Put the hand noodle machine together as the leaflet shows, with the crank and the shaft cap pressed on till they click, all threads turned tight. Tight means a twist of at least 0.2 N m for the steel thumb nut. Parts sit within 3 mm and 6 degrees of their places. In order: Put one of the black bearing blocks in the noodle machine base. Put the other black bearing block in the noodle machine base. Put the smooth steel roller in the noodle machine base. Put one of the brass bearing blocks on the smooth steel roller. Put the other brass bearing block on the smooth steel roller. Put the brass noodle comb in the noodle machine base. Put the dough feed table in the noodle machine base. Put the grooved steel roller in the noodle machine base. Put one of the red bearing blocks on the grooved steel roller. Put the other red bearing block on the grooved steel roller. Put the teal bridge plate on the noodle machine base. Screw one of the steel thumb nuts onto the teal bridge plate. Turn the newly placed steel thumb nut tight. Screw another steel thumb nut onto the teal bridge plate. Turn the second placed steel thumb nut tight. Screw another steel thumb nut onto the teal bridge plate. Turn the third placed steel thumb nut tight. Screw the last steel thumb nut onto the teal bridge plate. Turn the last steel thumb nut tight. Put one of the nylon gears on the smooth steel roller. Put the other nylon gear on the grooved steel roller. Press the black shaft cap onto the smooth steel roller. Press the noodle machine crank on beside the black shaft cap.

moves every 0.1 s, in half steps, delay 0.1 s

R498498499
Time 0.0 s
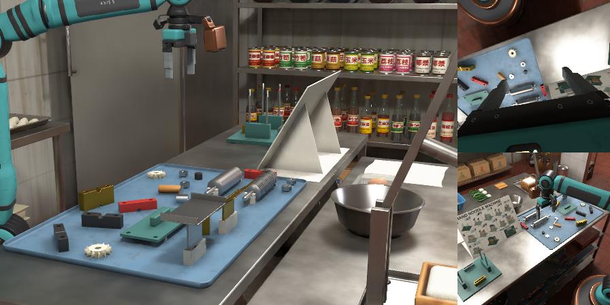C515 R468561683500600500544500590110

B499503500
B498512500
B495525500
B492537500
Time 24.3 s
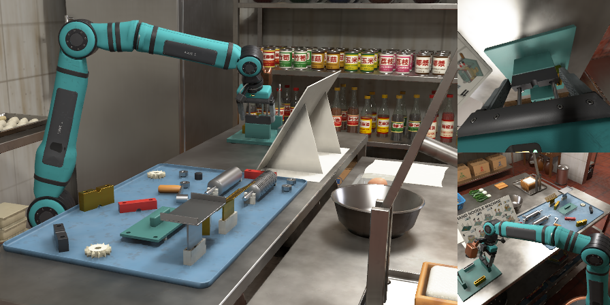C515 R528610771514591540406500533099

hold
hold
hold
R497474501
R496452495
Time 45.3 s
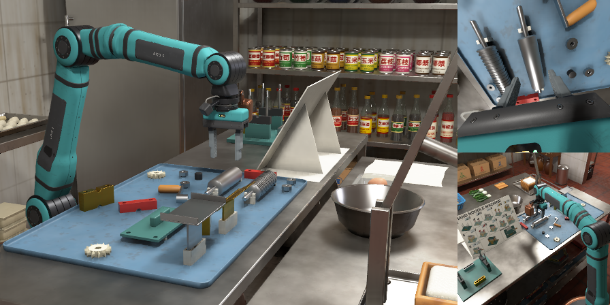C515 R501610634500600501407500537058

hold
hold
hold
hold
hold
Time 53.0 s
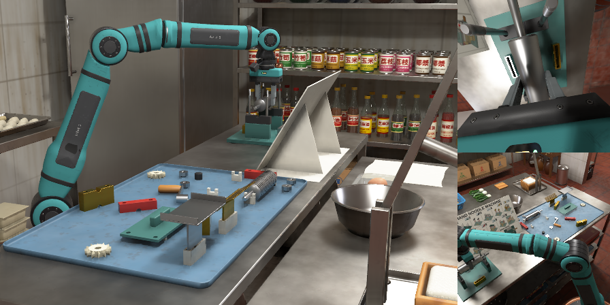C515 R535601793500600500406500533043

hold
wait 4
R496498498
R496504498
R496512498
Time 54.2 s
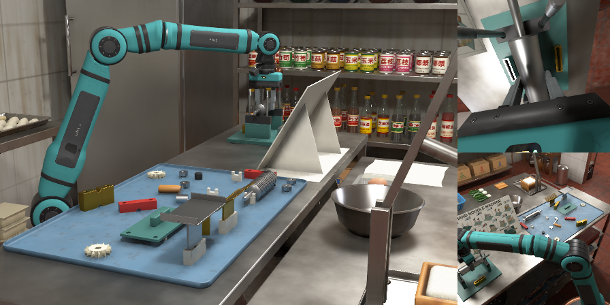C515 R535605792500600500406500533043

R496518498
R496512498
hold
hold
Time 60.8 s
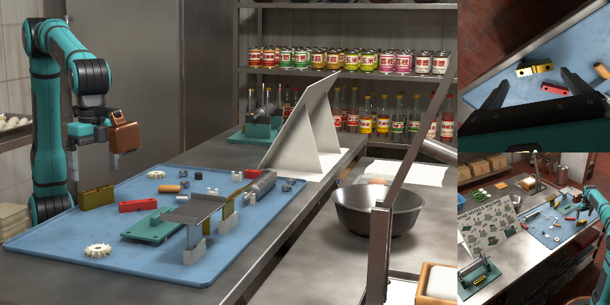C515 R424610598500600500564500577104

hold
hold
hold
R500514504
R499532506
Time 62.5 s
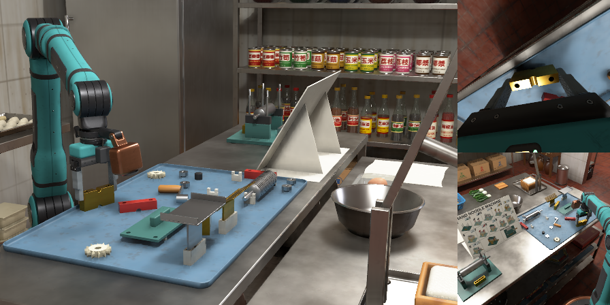C515 R424623599500600500564500577090

R499498502500500500490
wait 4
R500478504
R504456509
R517434533500492500500
R535424563498482499500
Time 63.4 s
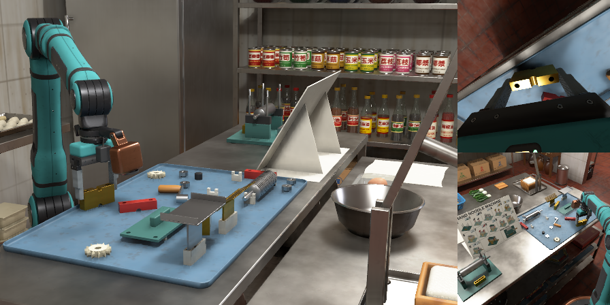C515 R424621599500600500564500577090

R554428596498470499500
R570438617498462499500
R576448632500458500500
R580454636500456500500
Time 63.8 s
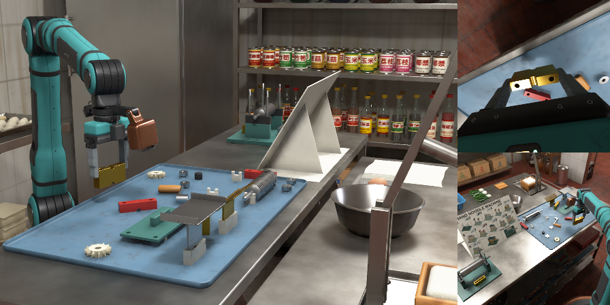C515 R432611611500600499553501585090

R581456639503456499500
R581458639503456499500
R581458639501456498500
R580458641501456498500
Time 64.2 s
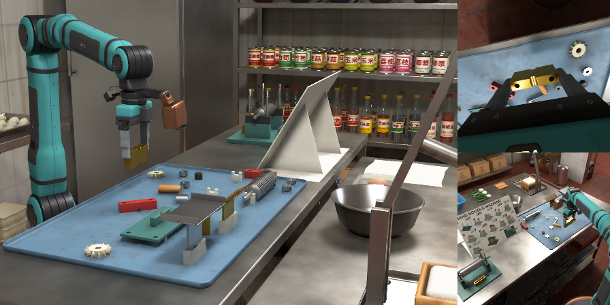C515 R445604633500600500531501595090

R582458642501458498500
R582458642501456498500
R581458639500456500500
R581456639500456500500
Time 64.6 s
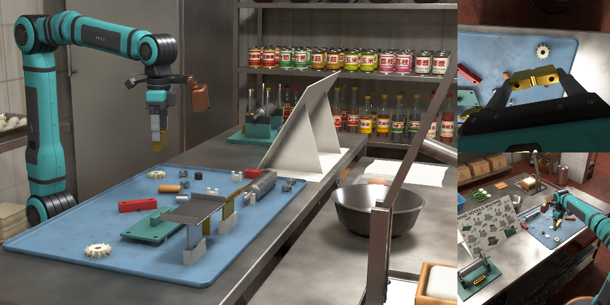C515 R458598656500600499507501600090

R581456639503456499500
R581458639503456499500
R581458639503456499500
R581458639500456500500
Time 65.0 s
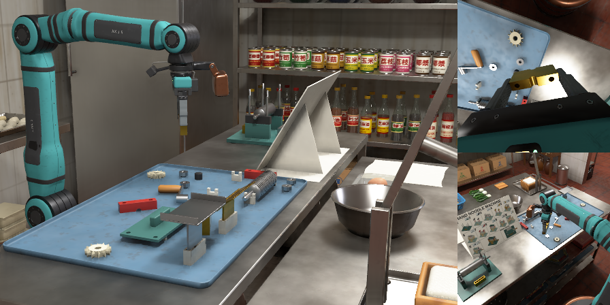C515 R471592678500600499482500598090

R581458639500456500500
R583458640501456498500
R583460640503456499500
R581460639503456499500
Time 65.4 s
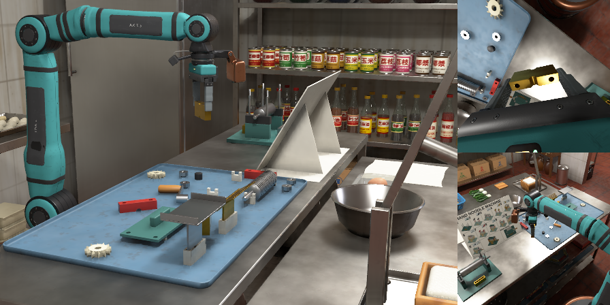C515 R485586700500600499458501591090

R581458639503456499500
R581458639500456500500
R581458639500456500500
R582460637500456500500
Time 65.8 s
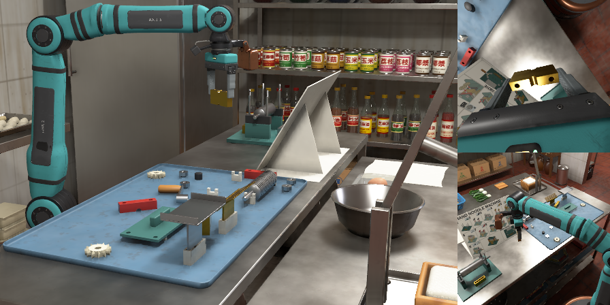C515 R498580722500600500437500578090

R582460637503456499500
R582458637503456499500
R582458637503456499500
R580460636500458500500
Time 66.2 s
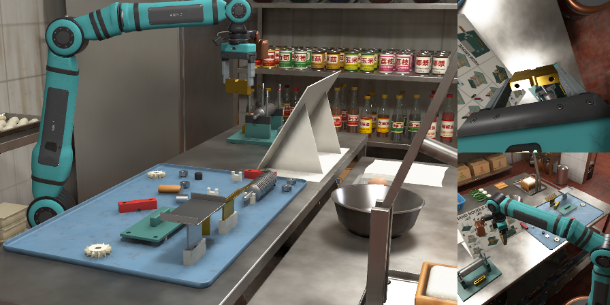C515 R512574745500600500420500560090

R577468630500460500500
R569482619500462500500
R549506584500472500500
R529526549
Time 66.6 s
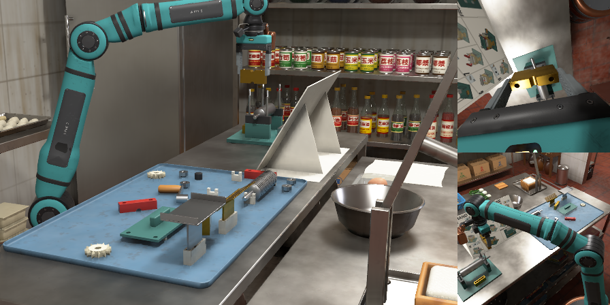C515 R524570766500600499408500540090

R510526519
R503514504503498499500
hold
R498496499
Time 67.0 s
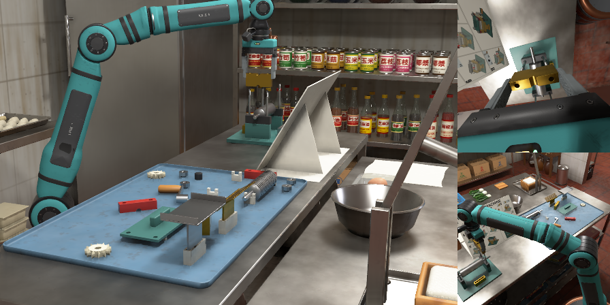C515 R528574772500600499406500533090

hold
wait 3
R496494495
hold
hold
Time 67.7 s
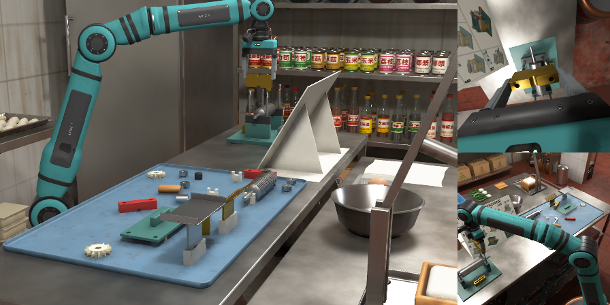C515 R528574772500600500406500533090

hold
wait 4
R494500499
R494508499
R494514499
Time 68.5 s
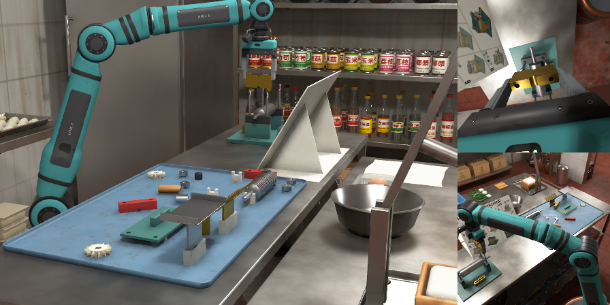C515 R528575772500600500406500533090

R496516500
hold
hold
R496496498
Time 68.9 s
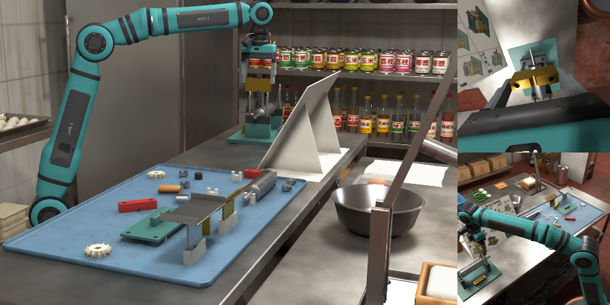C515 R528578772500600500406500533090

hold
hold
R498512499
R498532499
R498556499
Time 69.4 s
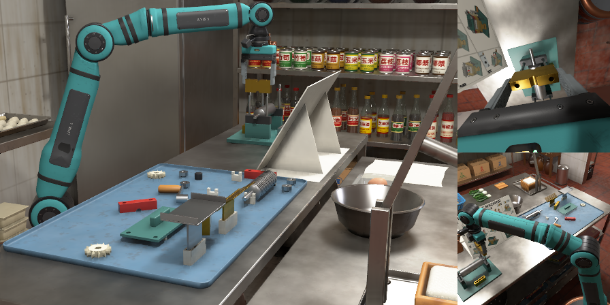C515 R528580772500600500406500533090

R496570498
R496574498
R496570498
R496556500
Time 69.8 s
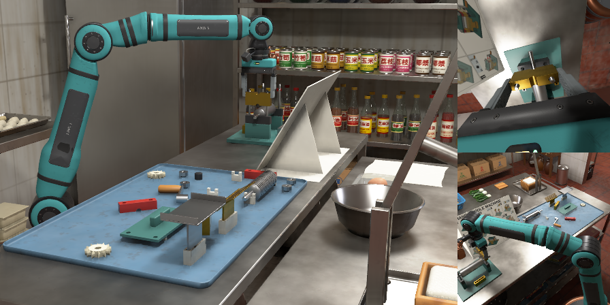C515 R528592772500600500406500533090

R496540500
R497522501
hold
R498498499
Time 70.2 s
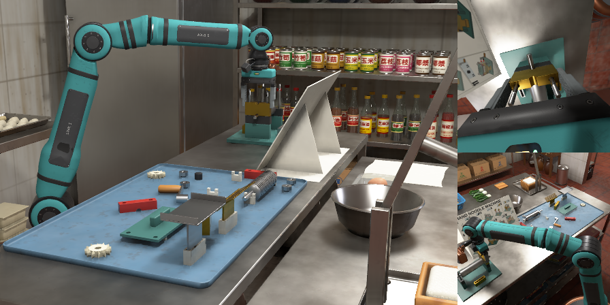C515 R528599772500600500406500533090

hold
hold
R498498499500500500510
R498498499500500500506
hold
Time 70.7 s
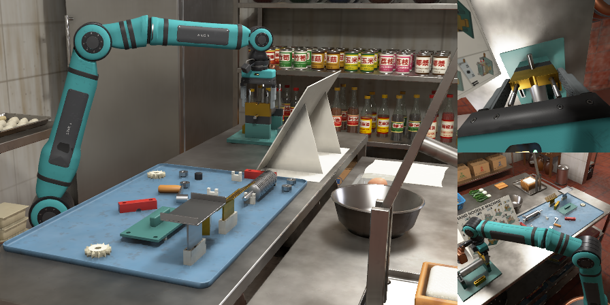C515 R528599772500600500406500533100

hold
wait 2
R496476498
R497454494
R491438466499504497500
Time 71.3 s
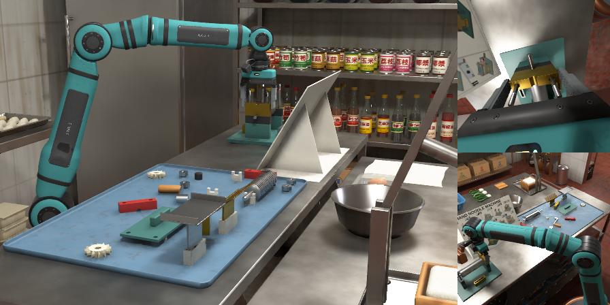C515 R528599772500600500406500533096

R484438431499512497500
R478458390500518496500
R473480360500524496500
R469498342500526496500
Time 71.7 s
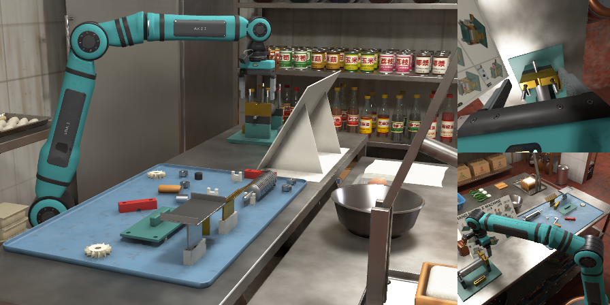C515 R526590763501600500407501538096

R468506335500528496503
R468508335500528496500
R467508334500528496500
R467510332500528496500
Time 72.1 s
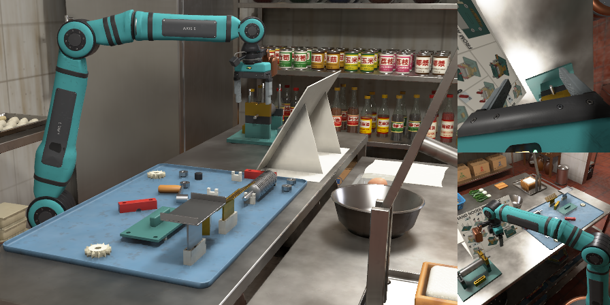C515 R522591737504600500414503551099

R467510332501528494500
R467510332501528494500
R467510332500528496500
R467510332500528496500
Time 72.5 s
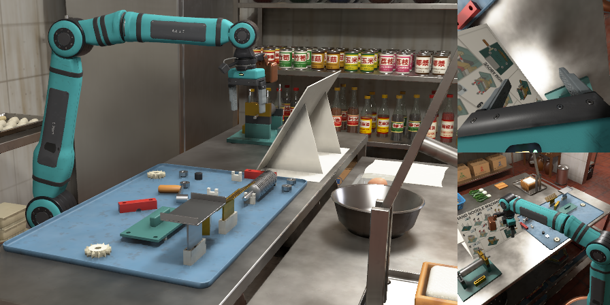C515 R517592711506600501423504564099

R469508333500528496500
R469510333500530496500
R470510331500530496500
R468510330500528496500
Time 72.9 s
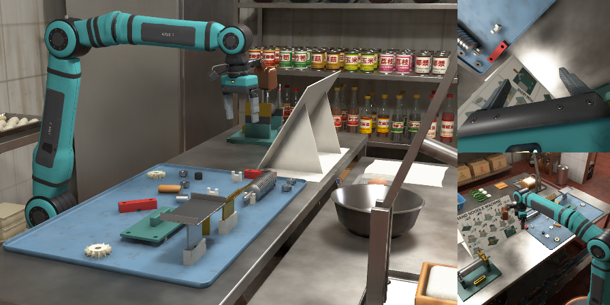C515 R512594684509600501435505576099

R468510330500528496503
R467510332501528494500
R469510333503528495500
R469510333503528495500
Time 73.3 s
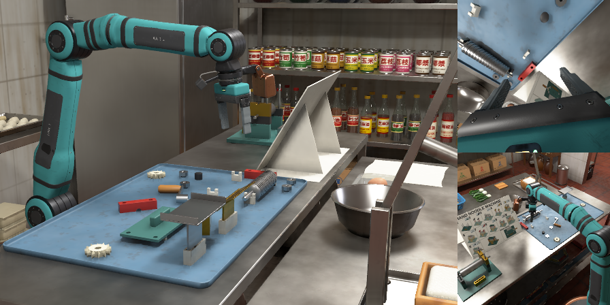C515 R508596656512599501448506585102

R469510333502528496500
R469510333502528496500
R469510333502528496500
R471510334503528495500
